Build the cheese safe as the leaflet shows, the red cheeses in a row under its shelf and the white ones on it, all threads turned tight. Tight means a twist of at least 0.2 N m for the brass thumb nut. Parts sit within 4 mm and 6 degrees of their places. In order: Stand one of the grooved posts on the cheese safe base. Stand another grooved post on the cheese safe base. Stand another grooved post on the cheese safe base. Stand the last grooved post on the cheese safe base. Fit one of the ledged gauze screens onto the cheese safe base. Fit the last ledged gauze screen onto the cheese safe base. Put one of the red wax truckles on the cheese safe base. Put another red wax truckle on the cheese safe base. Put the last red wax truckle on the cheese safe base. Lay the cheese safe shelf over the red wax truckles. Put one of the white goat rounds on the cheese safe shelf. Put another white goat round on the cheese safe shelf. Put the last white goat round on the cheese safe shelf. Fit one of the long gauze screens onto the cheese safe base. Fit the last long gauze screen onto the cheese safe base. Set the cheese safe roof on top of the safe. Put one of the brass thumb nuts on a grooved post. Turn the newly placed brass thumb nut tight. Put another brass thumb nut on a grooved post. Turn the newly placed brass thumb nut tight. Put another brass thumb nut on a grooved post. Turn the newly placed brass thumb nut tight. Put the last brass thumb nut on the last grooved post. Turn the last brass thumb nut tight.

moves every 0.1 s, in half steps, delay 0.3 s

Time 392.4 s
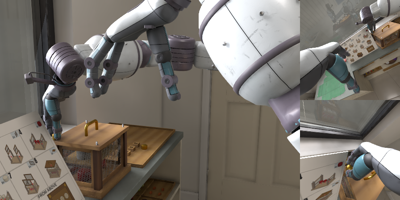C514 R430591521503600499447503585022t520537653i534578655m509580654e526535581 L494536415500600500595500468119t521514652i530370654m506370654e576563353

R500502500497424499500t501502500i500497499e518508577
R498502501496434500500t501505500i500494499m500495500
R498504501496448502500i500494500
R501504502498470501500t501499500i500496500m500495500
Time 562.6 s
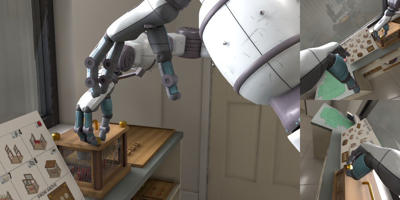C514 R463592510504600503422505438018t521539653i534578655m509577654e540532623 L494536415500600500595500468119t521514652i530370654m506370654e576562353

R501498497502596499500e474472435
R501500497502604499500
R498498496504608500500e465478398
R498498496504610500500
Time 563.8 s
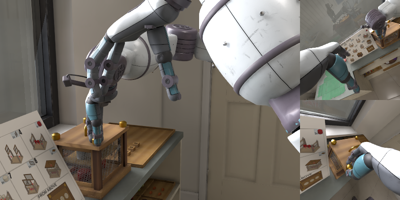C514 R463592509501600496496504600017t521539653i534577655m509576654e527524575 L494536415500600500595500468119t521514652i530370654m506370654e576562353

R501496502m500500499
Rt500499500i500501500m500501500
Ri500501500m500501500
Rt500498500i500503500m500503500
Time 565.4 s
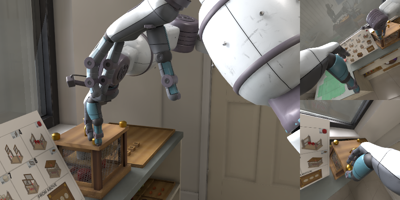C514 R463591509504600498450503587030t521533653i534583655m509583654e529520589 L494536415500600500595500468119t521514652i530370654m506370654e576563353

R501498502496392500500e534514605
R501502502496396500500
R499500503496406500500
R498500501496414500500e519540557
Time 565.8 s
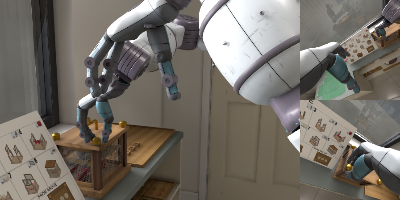C514 R463591509505600502403504524030t521533653i533583655m509583654e535521610 L494536415500600500595500468119t521514652i530370654m506370654e576563353

R498500501496420500500
R498500501496424500500
R498500501497428499500e502546516
R498500501497428499500
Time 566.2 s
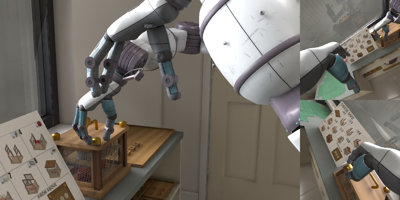C514 R463591510504600504407505464030t521533653i533583655m509583654e539526620 L494536415500600500595500468119t521514652i530370654m506370654e576563353

R497500499497428499500
R497504499498428496500
R497500499499426498500
R499500498499420498500
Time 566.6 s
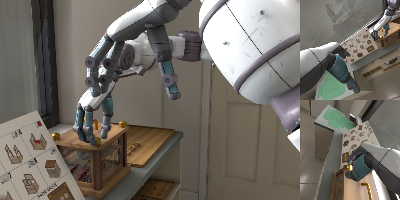C514 R463591510501600505446505416030t521533653i533583655m509583654e539539623 L494536415500600500595500468119t521514652i530370654m506370654e576563353

R499502498499416498500
R498502496501408497500
R498500496501404497500t500502500i500498500m500499500e465504398
R500502496501412497500t500505500i500495500m500496500
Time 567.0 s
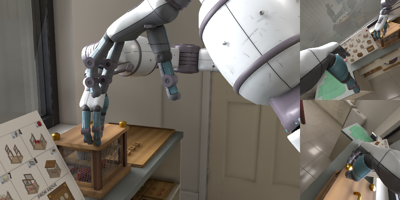C514 R462591510499600504492504400030t521533653i533583655m509583654e535547617 L494536415500600500595500468119t521514652i530370654m506370654e576562353

R500502496501432497500t500505500
R501504497503462497500t500505500i500495500m500496500
R502500499504494498500t500504500i500495500m500496500
R501500502502530499500t500499500i500494500m500496501e507494532
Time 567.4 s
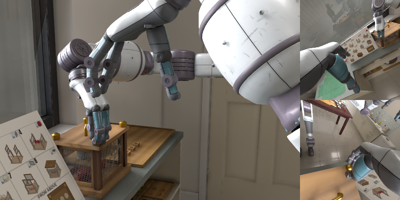C514 R462591510497600501561502421025t521535653i533580655m509581654e528551594 L494536415500600500595500468119t521514652i530370654m506370654e576562353

R501500502502558499500i500500499m500496501
R502500504500582500500t500502499i500498499m499500500
R499500503500596500500t501506499i500496499m500498499e536488604
R499500503498596501500t501510498i499494499m500497498e538464599
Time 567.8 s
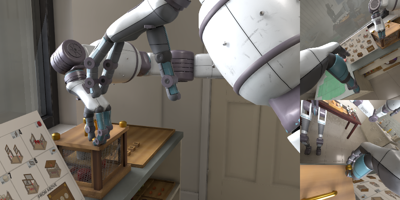C514 R462592509499600503558503418020t521537654i534577655m509577655e529550599 L494536415500600500595500468119t521514652i530370654m506370654e576563353

R501498502498590501500t501510498i499493499m500495498
R503500501496584502500i498493498e530456563
R500500500496578502500
R500498500498574501500i499494498
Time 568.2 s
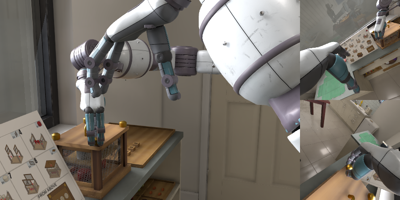C514 R462592510501600506495506400017t521539653i534576655m509577655e535544617 L494536415500600500595500468119t521514652i530370654m506370654e576563353

R501498502498572501500e515438516
R502500499499572503500e509454505
R502500499499572503500e499498498
R500500500500576500500e491522489
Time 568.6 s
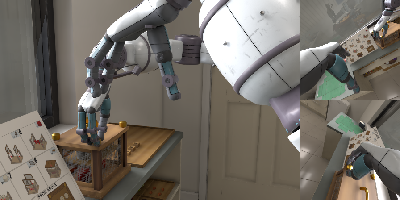C514 R463592510503600505441506419017t520539653i534576655m509577655e539533623 L494536415500600500595500468119t521514652i530370654m506370654e576562353

R500500500500582500500
R499500498503588501500
R501500497503596501500
R501500497503604501500e468476416
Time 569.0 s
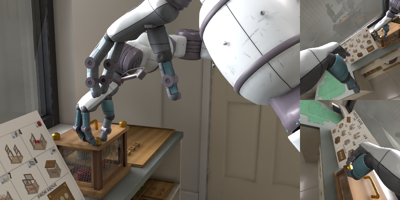C514 R463592510505600502411505455017t520539653i534575655m509577655e539533623 L494536415500600500595500468119t521514652i530370654m506370654e576562353

R499500498503608501500
R498500496504610498500e467488393
R498500496504610498500t503509498e471484387
R501500497504608498500e478476388
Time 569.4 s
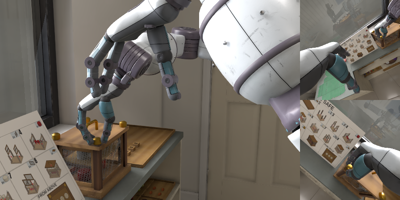C514 R463592510505600498406505533017t520539653i534575655m509577655e532529605 L494536415500600500595500468119t521514652i530370654m506370654e576563353

R501500497504608498500
R501500497504608498500e486492398
R501502497504594498500e495468409
R499498498504574498500t502508498m500497498e502460426 Le498500501
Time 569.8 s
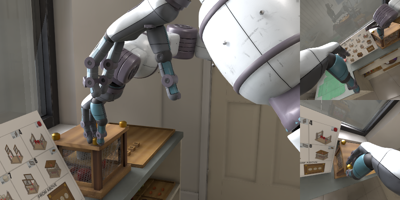C514 R463591509503600496458505591017t521539653i534575655m509577655e527527584 L494536415500600500595500468119t521514652i530370654m506370654e576562353

R499496498502544499500t501503499i499498499m500499499e502472452
R500498500502518499500t500499500i500501500m500500499
R502498499m500501500
R502498499499500498500t500499500
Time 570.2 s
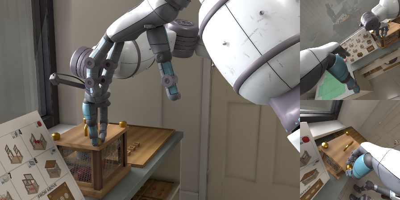C514 R463592509501600496515503599017t521539653i534575655m509577655e527522572 L494536415500600500595500468119t521514652i530370654m506370654e576562353

Rt500499500i500501500m500501500
Rt500497500i500502500m500502500
Rt500494500i500507499m500505500
Rt501496500i499507499
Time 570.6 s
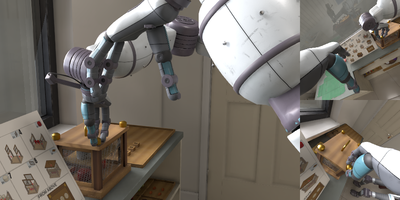C514 R463591509501600497523503597020t521537653i534577655m509578654e527521569 L494536415500600500595500468119t521514652i530370654m506370654e576562353

hold
R500498500500488500500i499501500
R500498500500462500500e502496525
R500498500500432500500e503498549
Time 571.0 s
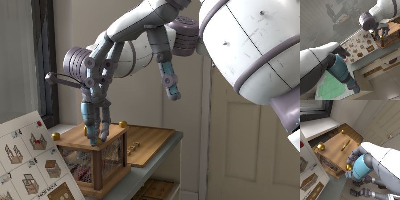C514 R463591509501600497523503597031t521532653i534584654m509583654e527521569 L494536415500600500595500468119t521514652i530370654m506370654e576562353

R501498502500410500500i500499500e506500573
R501496502498398501500e509506591
R503502501498392501500
R501500502498390501500e523492603
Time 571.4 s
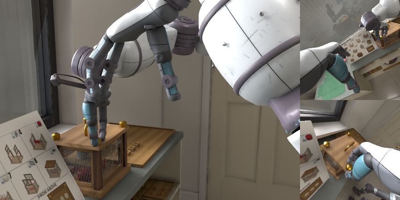C514 R463591509503600497487503599031t521532653i533584654m509583654e528520579 L494536415500600500595500468119t521514652i530370654m506370654e576562353

R501496502498392501500
R501498502496392502500e531504608
R501502502496392500500
R499498503496396500500e531524593
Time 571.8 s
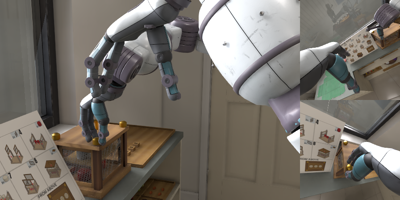C514 R463591509505600500420504560031t521532653i533583654m509583654e532520599 L494536415500600500595500468119t521514652i530370654m506370654e576563353

R502506504496406500500
R499500503496414500500e523534562
R498496501496420500500
R497498499496424500500
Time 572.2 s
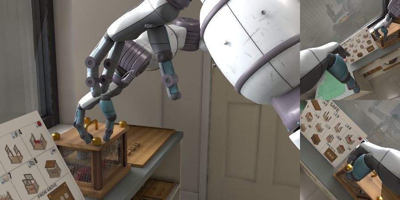C514 R463591510505600503401505487031t521532653i533583654m509583654e538525618 L494536415500600500595500468119t521514652i530370654m506370654e576563353

R498504501497428499500
R496500502497428499500
R497500499497428499500
R497500499497428499500
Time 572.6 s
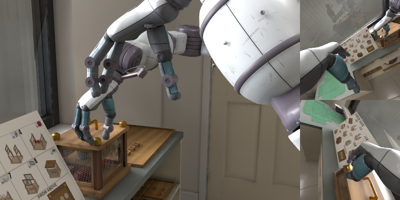C514 R463591510503600504421505439031t521532653i533583654m509583654e540530623 L494536415500600500595500468119t521514652i530370654m506370654e576562353

R499500498499424498500
R499502498499420498500
R499502498499416498500
R497500499501408497500
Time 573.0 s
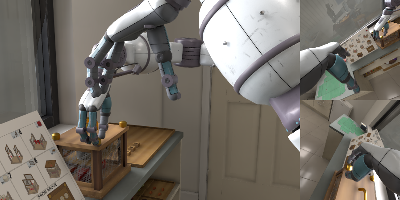C514 R462591510500600504470504405031t521532653i533583654m509583654e537545620 L494536415500600500595500468119t521514652i530370654m506370654e576562353

R498500496501402497500t500502500i500499500m500498500e462504397
R500502496501412497500t500505500i500496500m500495500
R500504496504432498500t500505500
R499500498504462498500t500505500i500496500m500495500
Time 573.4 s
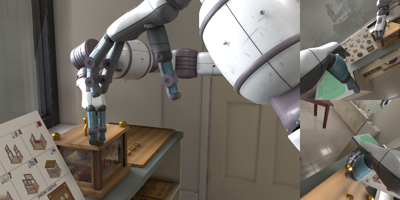C514 R462591510498600503535503406031t521532653i533583654m509583654e530551603 L494536415500600499595500468119t521514652i530370654m506370654e576562353

R502500499502494499500t500504500i500496500m500495500
R501500502502530499500t500499500i500496500m500495500e509498533
R501500502502558499500i500501500m500495500
R502500504500582500500t501504499i500500499m500499499e526502591
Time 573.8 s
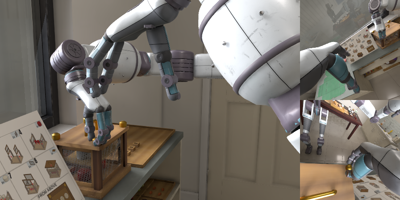C514 R462592509498600502569503428021t521537653i533579654m509578655e527550593 L494536415500600500595500468119t521514652i530370654m506370654e576563353

R502502504498596501500t501509498i500499499m500498498e534490605
R502500504497596499500t501512497i499496499m500497498e537468597
R503498501497590499500
R502498499496584502500t502508498m500495498e529452561
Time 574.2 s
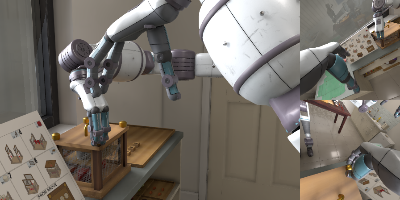C514 R462592510499600505538505408020t521536653i534579654m509575655e530550604 L494536415500600500595500468119t521514652i530370654m506370654e576563353

R502498499496578502500
R502498499498574501500
R502498499498572501500m499495498
R503498497499572503500e508452503
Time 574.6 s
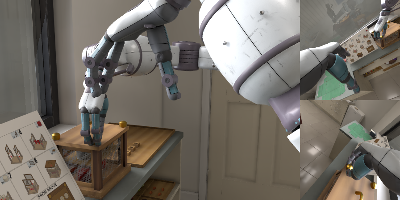C514 R462592510502600505465505406017t521539653i533578654m509576655e538539622 L494536415500600500595500468119t521514652i530370654m506370654e576563353

R503498497501574502500e498496494
R501498497500576500500e490520487
R501498497500582500500
R500498496501588502500
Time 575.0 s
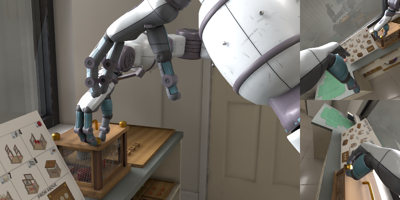C514 R463592510504600504427505432018t521539653i533578654m509576654e540531624 L494536415500600500595500468119t521514652i530370654m506370654e576563353

R500498496503596501500
R500498496503604501500e467476414
R498498496503608501500e467476403
R498498496504610500500
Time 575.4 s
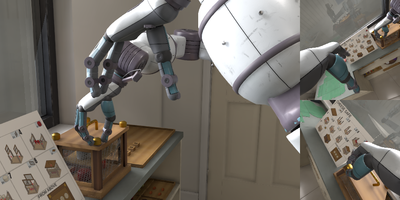C514 R463592510505600500400505494017t521539653i533578654m509576654e535531615 L494536415500600500595500468119t521514652i530370654m506370654e576562353

R498498496504610500500e473484390
R498498496504610500500e477480386
R498498496504610498500e482492391
R499498498504608498500e490486401
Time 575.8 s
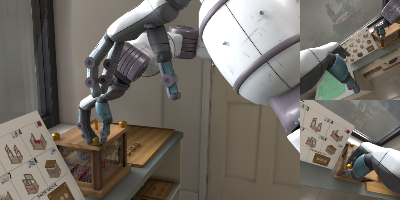C514 R463592509505600497426505567017t521539653i533578654m509576654e529528595 L494536415500600499595500468119t521514652i530370654m506370654e576562353

R499498498504594498500e497468413
R499496498502576499500t501506499m500497499e503462428 Le500500500
R500496500502546499500t500502500i500499500m500499500
R500494500t500499500i500501500m500501500
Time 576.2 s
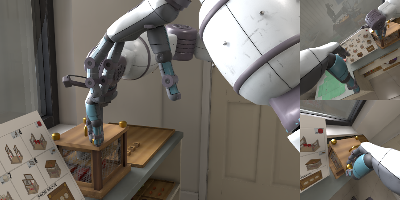C514 R463592509502600496495504600017t521539653i533578654m508576654e527524575 L494536415500600500595500468119t521514652i530370654m506370654e576562353

hold
Rt500499500i500501500
Ri500501500m500501500
Rt500498500i500503500m500503500
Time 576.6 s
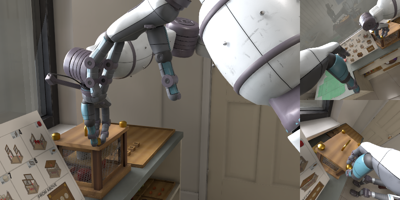C514 R463592509501600496522503597019t521538653i533579655m509577655e527522570 L494536415500600500595500468119t521514652i530370654m506370654e576562353

Rt500497500i500503500m500504500
Ri500503500
Rt500497500i500501500m500503500
R500500500500492500500e503488503
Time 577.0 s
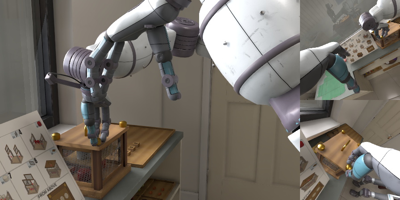C514 R463591509502600497522503597023t521537653i533581654m509579655e527522570 L494536415500600500595500468119t521514652i530370654m506370654e576562353

R500498500500468500500t501499500m500502500e505488522
R501496502500438500500e504494548
R501498502498414501500
R501498502498400501500e509506591
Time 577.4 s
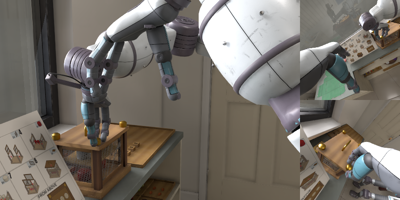C514 R463591509502600497517503598029t521533653i533583654m509582655e527521570 L494536415500600500595500468119t521514652i530370654m506370654e576562353

R501498502499392503500
R501500502498392501500
R501500502498392501500e528492605
R503500501498392501500
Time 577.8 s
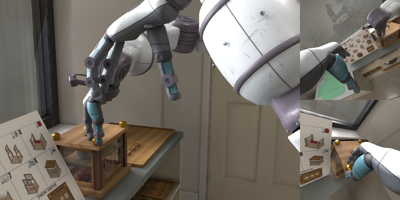C514 R463591509504600498445504583030t522533653i533583654m509583655e529521588 L494536415500600500595500468119t521514652i530370654m506370654e576562353

R503498501498392501500e532516606
R501500502496394500500e531526597
R499500503496404500500
R499504503496412500500e521540563
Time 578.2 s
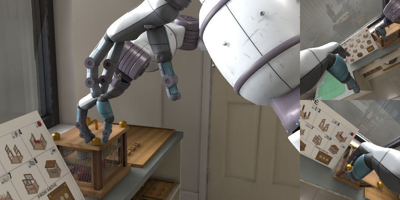C514 R463591509505600502404504528030t522533653i533583654m509583655e533520604 L494536415500600500595500468119t521514652i530370654m506370654e576563353

R498498501496420500500
R498498501497424499500
R498500501497428499500e503544518
R498500501497428499500
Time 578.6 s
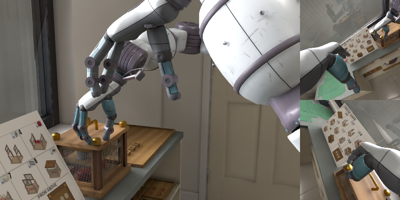C514 R463591510503600504412505453030t522533653i533583654m509583655e539528622 L494536415500600500595500468119t521514652i530370654m506370654e576563353

R498502501497428497500
R498504501497428497500e483572479
R497502499499426498500
R497502499499420498500
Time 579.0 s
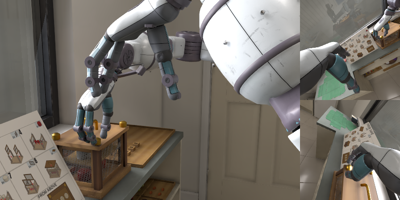C514 R463591510501600505443505418030t522533653i533583654m509583655e539534624 L494536415500600500595500468119t521514652i530370654m506370654e576562353

R499500498499416498500
R499500498501408497500e465520413
R498500496501404497500t500502500i500499500m500499500
R500504496501412497500t500505500i500496500m500495500e468496401
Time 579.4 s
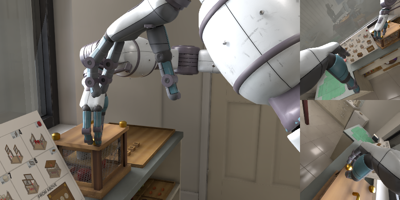C514 R462591510499600504505504400030t522533653i533583654m509583655e534550614 L494536415500600500595500468119t521514652i530370654m506370654e576562353

R500508496501426497500i500496500
R501502497504456498500t500505500i500495500m500495500
R502500499504486498500t500504500i500495500m500495500
R501500502502522499500t500499500i500501500m501495500
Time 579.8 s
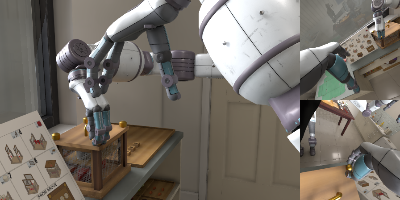C514 R462592510497600501564503423023t522537653i533580655m509580655e528550595 L494536415500600500595500468119t521514652i530370654m506370654e576562353

R501502502502552499500t500501500i500499500m500499500e514502557
R502500504500578500500t500505499i500498500m500499499
R501498502500596500500t501510498i499495499m500497498e533492601
R503500501497598499500t501511497i499495498e536472598
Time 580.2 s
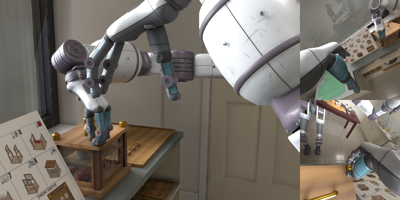C514 R462592510498600503560503420020t521537654i534579655m509576655e528550594 L494536415500600500595500468119t521514652i530370654m506370654e576562353

R503500501496590500500t502509497i499495498m500495498
R503498501496584502500t502510498i499494499m499494498e532454567
R502498499498578501500i499494499
R502498499498576501500
